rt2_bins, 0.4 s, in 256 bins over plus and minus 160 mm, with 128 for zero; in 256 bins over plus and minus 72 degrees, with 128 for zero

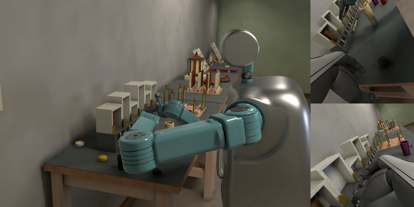R 588 -302 171, 93 0 -38, 0 -100 0, 15, tips 15 32 125, 21 62 125, 4 62 126. L 448 47 75, -1 1 -100, -55 83 1, 54, tips 15 -12 124, 21 -82 125, 4 -81 125. Base. Camera 45 1150 612, 30 -92 -25, -95 -32 1

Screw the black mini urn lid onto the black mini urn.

0 109 105 148 128 128 128 214 128 128 128 128 128 128 128 128 128 115 73 111 128 128 150 110 128 128 128 128 128 128 128 128 128 128 128 128
